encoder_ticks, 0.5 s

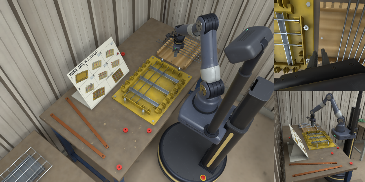R joints 33 39 91 1 51 -53, 433 -243 949, 0 1 -100, 33 -94 -1, 16. Torso joints 551. Base. Camera -86 917 2220, 35 -46 -81, -80 -60 0
2428,2489,3078,2057,2629,1441,16,551,0,0,2048

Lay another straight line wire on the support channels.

2522,2570,2947,2049,2676,1567,16,551,0,0,2048
